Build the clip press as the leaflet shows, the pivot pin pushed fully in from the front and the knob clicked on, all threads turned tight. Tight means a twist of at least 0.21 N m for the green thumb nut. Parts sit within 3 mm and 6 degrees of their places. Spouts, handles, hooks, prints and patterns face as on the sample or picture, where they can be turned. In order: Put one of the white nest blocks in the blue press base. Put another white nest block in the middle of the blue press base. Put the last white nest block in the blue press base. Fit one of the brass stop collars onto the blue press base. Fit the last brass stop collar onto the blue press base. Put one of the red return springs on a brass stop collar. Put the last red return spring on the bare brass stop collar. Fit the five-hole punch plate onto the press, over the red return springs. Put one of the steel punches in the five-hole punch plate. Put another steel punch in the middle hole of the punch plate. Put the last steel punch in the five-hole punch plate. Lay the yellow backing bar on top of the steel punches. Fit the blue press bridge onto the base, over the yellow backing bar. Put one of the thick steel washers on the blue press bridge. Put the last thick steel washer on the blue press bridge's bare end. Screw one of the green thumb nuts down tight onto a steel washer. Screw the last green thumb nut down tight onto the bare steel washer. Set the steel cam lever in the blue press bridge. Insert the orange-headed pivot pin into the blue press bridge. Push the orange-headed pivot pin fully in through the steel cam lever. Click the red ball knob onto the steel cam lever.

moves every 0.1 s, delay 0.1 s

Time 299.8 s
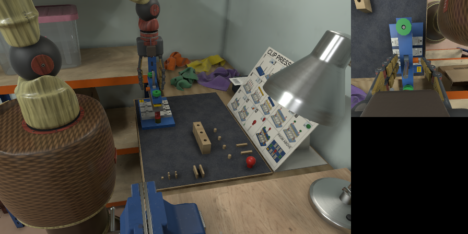C533 R472603478500600500402500482062e416455432

R522472478
R532485469500500500500
R538498463
R540505461
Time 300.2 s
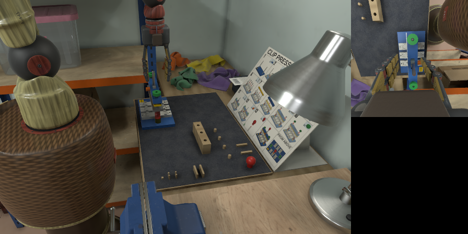C533 R480594470500600501402500481062e414453429

R539509461
R538510461
R538511461
R539511461
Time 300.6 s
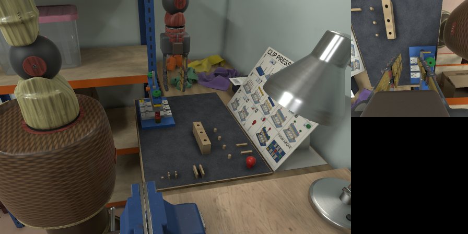C533 R496597455499600501402499481044e424456428

R539511461
R539511461
R539511461
R539511461
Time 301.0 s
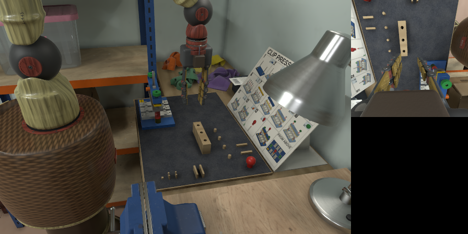C533 R512602440499600501402500481044e437460426

R538512461
R538512461
R539511461
R539511462
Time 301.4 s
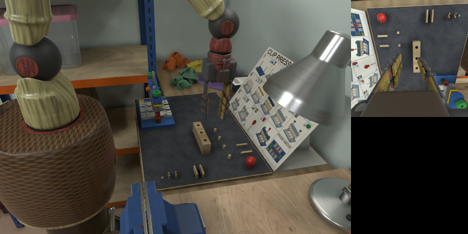C533 R530607423499600501402500481044e454468419

R539512462
R538514462
R536518465
R531522469
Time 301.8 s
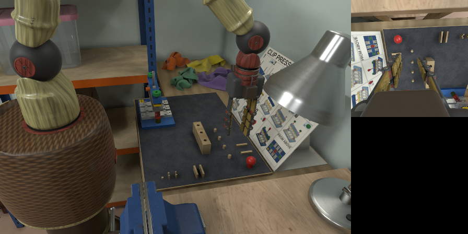C533 R546613408500600501402500481044e468477412

R521523479
R511520489
R503511497
R499503500
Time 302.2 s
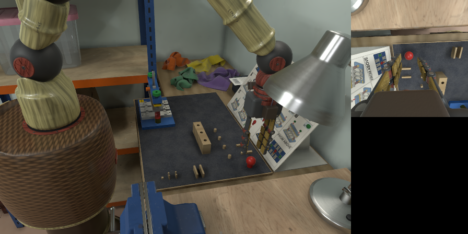C533 R554621400500600501402500481044e474483409

hold
hold
hold
hold
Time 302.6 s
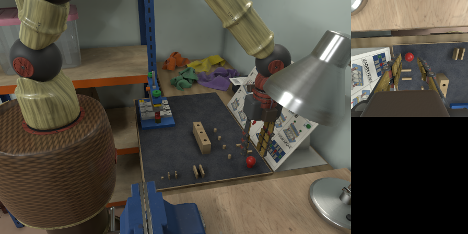C533 R554622400500600500402500481044e474483409

R499499501
R499499502
hold
hold
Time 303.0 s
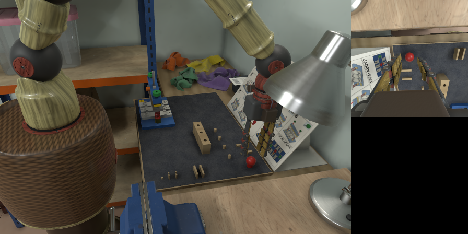C533 R554622400500600500402500481044e475484409

hold
R499505500
R499512500
R499519500
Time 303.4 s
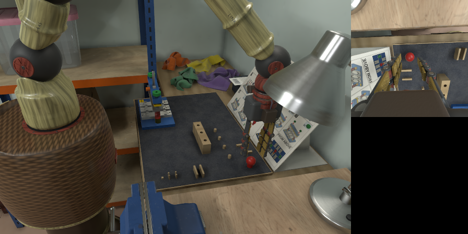C533 R554624400500600500402500481044e475484409

R500520500500500500474
R499517500
R499510500
R499504500
